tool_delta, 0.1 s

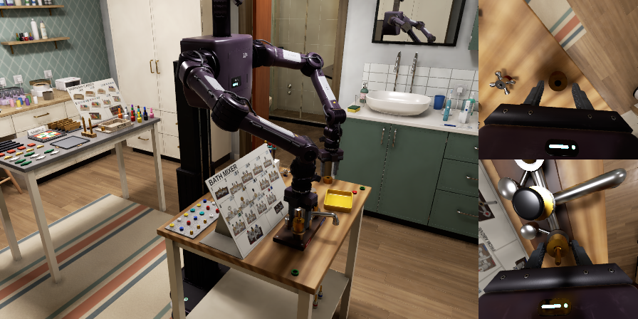R 209 724 1115, 0 100 0, 74 0 -67, 53. L 427 764 1597, -1 100 0, 98 1 22, 56. Base. Camera 814, 0 40 92, 100 1 0

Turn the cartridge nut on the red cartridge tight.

R501500500500500458482 L500500500 B500500500
